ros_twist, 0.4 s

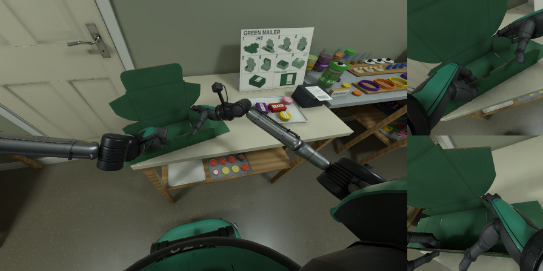R 521 -39 60, -16 82 -55, 97 2 -26, 96, tips 15 -36 106, 22 129 108, 4 131 108, -12 131 104, -30 124 85. L 431 65 49, 5 -34 -94, -100 -8 -3, 0, tips 16 -46 123, 20 -59 124, 4 -56 124, -12 -56 120, -27 -55 108. Base. Head -11 45. Camera 137 -15 477, 59 -14 -79, -19 -98 3

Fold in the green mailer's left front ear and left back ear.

right_twist: {linear: {x: -0.009, y: -0.027, z: 0.001}, angular: {x: 0.01, y: 0.00, z: -0.18}}
right_gripper: {position: 0.096}
right_thumb: {thumb_x: 0.000, thumb_y: 0.000, thumb_z: 0.000}
right_index: {index_x: -0.002, index_y: 0.003, index_z: -0.001}
right_middle: {middle_x: 0.000, middle_y: 0.000, middle_z: 0.000}
right_ring: {ring_x: 0.000, ring_y: 0.000, ring_z: 0.000}
right_little: {little_x: -0.002, little_y: 0.000, little_z: 0.000}
left_twist: {linear: {x: 0.001, y: -0.011, z: -0.001}, angular: {x: 0.03, y: -0.21, z: -0.20}}
left_gripper: {position: 0.000}
left_thumb: {thumb_x: -0.002, thumb_y: 0.002, thumb_z: 0.002}
left_index: {index_x: 0.000, index_y: 0.000, index_z: 0.000}
left_middle: {middle_x: 0.000, middle_y: 0.000, middle_z: 0.000}
left_ring: {ring_x: 0.000, ring_y: 0.004, ring_z: 0.000}
left_little: {little_x: 0.000, little_y: 0.000, little_z: 0.000}
cmd_vel: {linear: {x: 0.000, y: 0.000}, angular: {z: 0.000}}
head: {pan: 0.00, tilt: 0.00}
